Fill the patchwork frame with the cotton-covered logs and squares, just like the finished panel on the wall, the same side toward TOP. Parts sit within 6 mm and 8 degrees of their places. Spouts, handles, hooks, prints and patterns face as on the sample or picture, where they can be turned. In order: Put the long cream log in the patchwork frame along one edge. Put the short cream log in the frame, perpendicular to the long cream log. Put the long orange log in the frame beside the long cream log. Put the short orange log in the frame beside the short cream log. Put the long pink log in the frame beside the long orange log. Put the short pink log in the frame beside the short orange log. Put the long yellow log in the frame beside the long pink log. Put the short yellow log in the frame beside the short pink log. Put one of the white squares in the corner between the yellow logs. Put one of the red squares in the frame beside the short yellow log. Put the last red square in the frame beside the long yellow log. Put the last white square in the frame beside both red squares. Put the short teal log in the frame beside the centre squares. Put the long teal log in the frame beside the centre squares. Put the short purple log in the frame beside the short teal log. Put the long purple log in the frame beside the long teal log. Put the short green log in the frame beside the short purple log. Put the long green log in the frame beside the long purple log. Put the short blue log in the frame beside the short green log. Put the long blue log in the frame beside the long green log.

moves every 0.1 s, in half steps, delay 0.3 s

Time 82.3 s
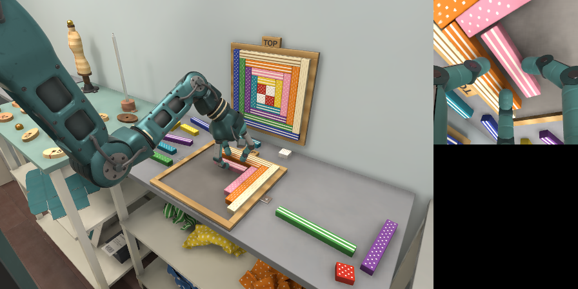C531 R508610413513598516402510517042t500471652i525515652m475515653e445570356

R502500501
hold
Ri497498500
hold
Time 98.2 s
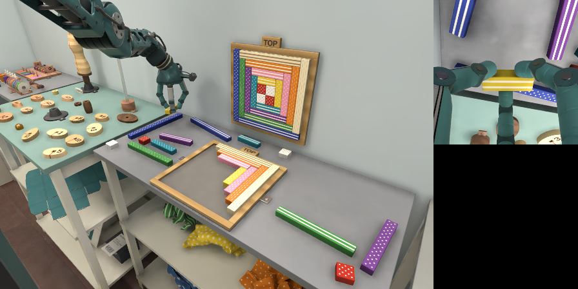C531 R458597478500600500419500442027t500479651i518510651m479512652e437519406

R538500432500546500500
R545500422500554500500
R544500419498556499500
R544500419498556499500
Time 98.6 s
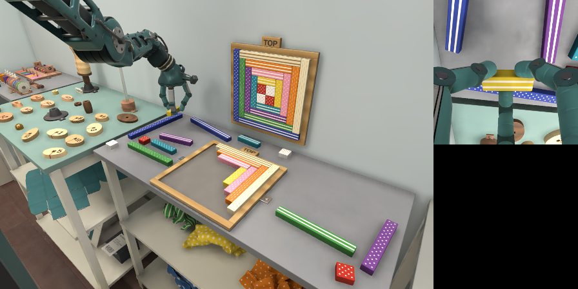C531 R461597472500600500411500455027t500479651i518510651m479512652e437527400

R546500421499556502500
R547500419499556502500
R544500419497556500500
R544502419498556499500
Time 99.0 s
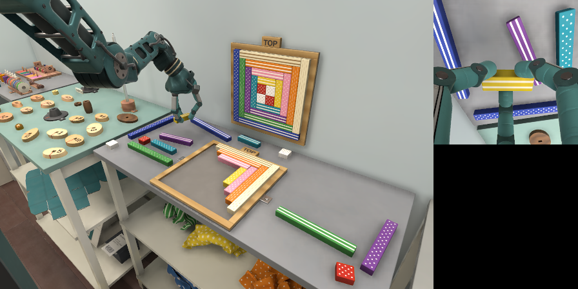C531 R471597455500600501400500494027t500479651i518510651m479512652e440537389

R546500421498556499500
R546500421499554502500
R546500421499550502500
R544502419499548502500
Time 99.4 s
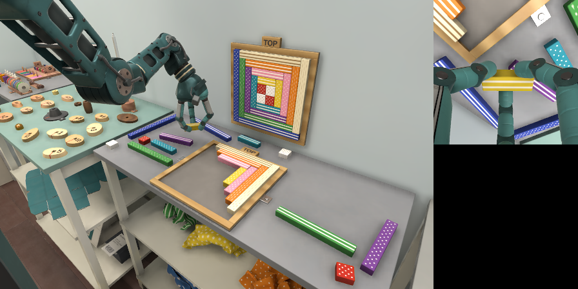C531 R481598438500600501406500535027t500479651i518510651m479512652e444542381

R544502419498544499500
R545506422498540499500
R539522428499538502500
R533538441499540502500
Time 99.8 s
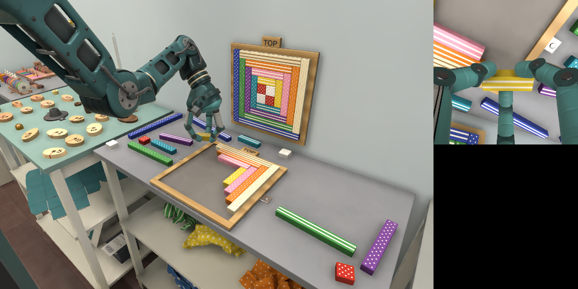C531 R491598421499600501427499568027t500479651i518510651m479512652e448545374

R520548462498538499500
R512546481498534499500
R505530494500522500500
hold
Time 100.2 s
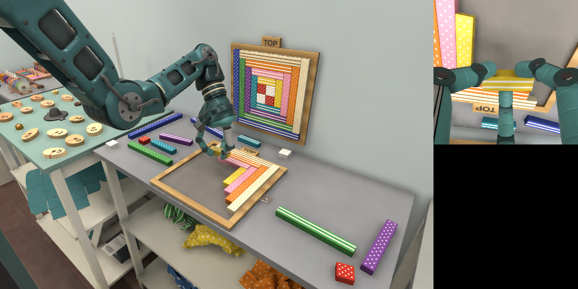C531 R499602406499600501450499587027t500479651i518510651m479512652e452547367

hold
hold
R500500500
hold
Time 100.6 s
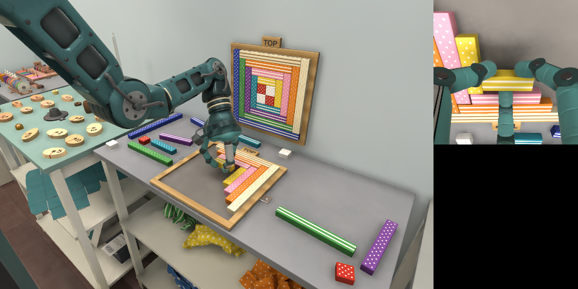C531 R501609403500600501465499594027t500479651i518510651m479512652e454546368

hold
R501502498498498499500
R503506497
R501514498
R501520498499500502500
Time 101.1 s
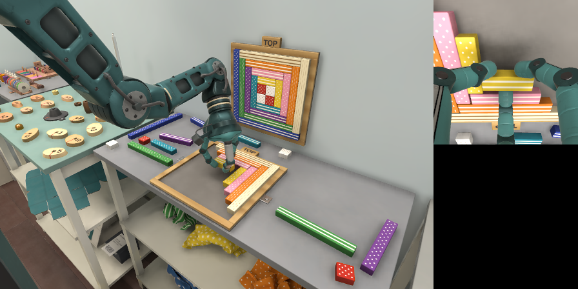C531 R501609403500600501465499594027t500479651i518510651m479512652e454546368

R500522500
R500516500500500500500t500503499i496498498m507496497
R500508500t500497500i503501500m500500499
Rt500492501i507504501m496502500
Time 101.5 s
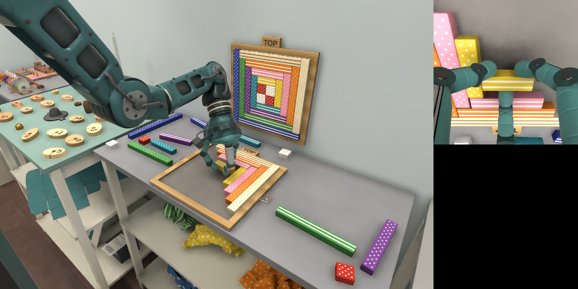C531 R501612403500600500464500593027t500479651i518510651m479512652e455546368

R500500500503500497500t500492501i507504502m495503501
R500494500512500489500t500492501i507504502m495503501
R500490497520500483500t500492501i504502501m495503501
R498488496522500482500t500493501i501501500
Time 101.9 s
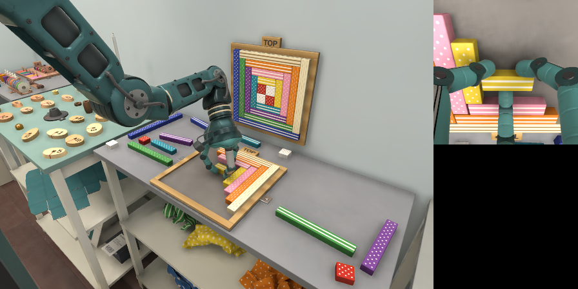C531 R501614403500600500464500593031t500477651i520512651m479512652e455546368

R495488496518500486500m499500500
R502492501509500492500t500494502
R509498508m501499500
R520500517
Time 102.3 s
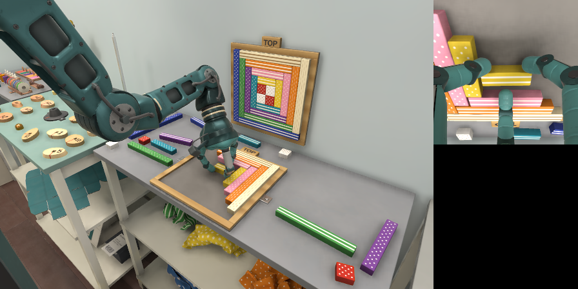C531 R501612404510599511464493593043t500472652i526515653m474515653e449551361

R527500524t500496501
R527498521
R518498513t500497501
R512500505
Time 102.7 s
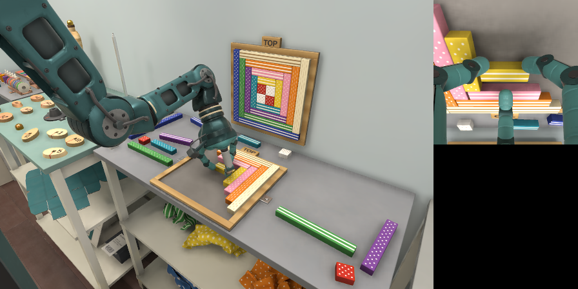C531 R502611405513598516464490593043t500470652i526515653m474515653e448551360

hold
R506498500i499500500
hold
hold
